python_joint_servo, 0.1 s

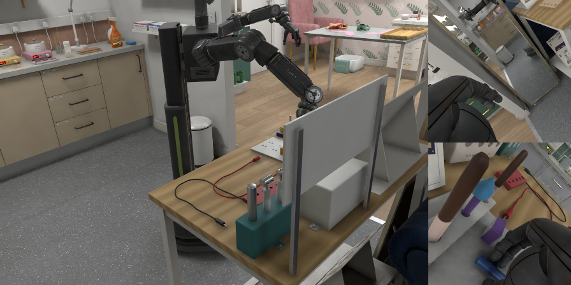R joints -60 130 1 65 109 -67 128, 416 -640 882, 1 0 -100, -65 -76 0, 21, tips 12 22 105, 20 56 105, 6 56 105, -9 33 55, -18 33 50. L joints 100 66 -83 103 101 -68 -6, 522 249 1090, 0 0 -100, -72 70 0, 77, tips 13 5 105, 20 -84 106, 5 -84 106, -8 -34 55, -18 -33 50. Torso joints 699. Base. Camera 180 -1822 1495, -5 90 -43, 100 3 -6
right.servo_j([-1.055, 2.260, 0.025, 1.140, 1.903, -1.161, 2.235])
right.gripper.move(0.021)
right.move_thumb(0.012, 0.022, 0.105)
right.move_index(0.020, 0.056, 0.105)
right.move_middle(0.006, 0.056, 0.105)
right.move_ring(-0.009, 0.033, 0.055)
right.move_little(-0.018, 0.033, 0.050)
left.servo_j([1.742, 1.146, -1.443, 1.796, 1.767, -1.183, -0.102])
left.gripper.move(0.077)
left.move_thumb(0.013, 0.005, 0.105)
left.move_index(0.020, -0.084, 0.106)
left.move_middle(0.005, -0.084, 0.106)
left.move_ring(-0.008, -0.034, 0.055)
left.move_little(-0.018, -0.033, 0.050)
torso.move(0.699)
base.move(0.000, 0.000, 0.000)

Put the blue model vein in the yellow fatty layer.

right.servo_j([-1.059, 2.261, 0.026, 1.138, 1.904, -1.160, 2.234])
right.gripper.move(0.013)
right.move_thumb(0.013, 0.027, 0.104)
right.move_index(0.020, 0.051, 0.105)
right.move_middle(0.006, 0.051, 0.105)
right.move_ring(-0.009, 0.034, 0.056)
right.move_little(-0.017, 0.032, 0.049)
left.move_thumb(0.013, 0.006, 0.105)
left.move_little(-0.018, -0.033, 0.049)
